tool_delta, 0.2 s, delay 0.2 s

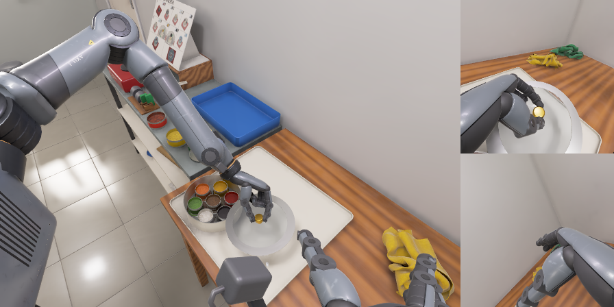R 128 283 121, 30 43 85, 94 2 -34, 96, tips 17 -13 122, 29 106 123, 6 107 125, -18 107 121. L 46 627 384, 7 72 -69, -97 -10 -21, 5, tips 13 -31 123, 25 -61 124, 6 -44 67, -13 -41 59. Base. Camera 1543, -4 70 71, 100 5 0

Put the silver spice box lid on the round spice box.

R500499500500500500500 L449551458500500500495t510472489i498528487m500499497r500499498 B500500500
